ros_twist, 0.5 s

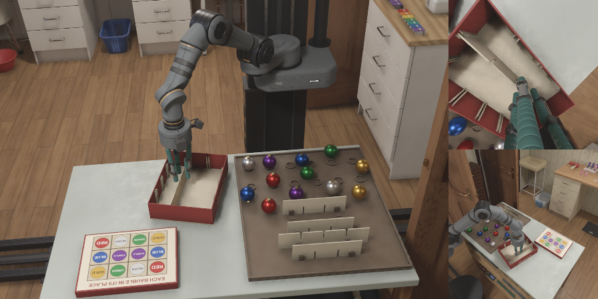R 474 -391 61, 0 0 -100, -24 -97 0, 31. Base. Camera 1797 -290 1164, -79 3 -61, 7 100 -4

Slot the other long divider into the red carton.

twist: {linear: {x: 0.028, y: 0.040, z: 0.075}, angular: {x: 0.01, y: -0.01, z: -0.13}}
gripper: {position: 0.031}
cmd_vel: {linear: {x: 0.000, y: 0.000}, angular: {z: 0.000}}
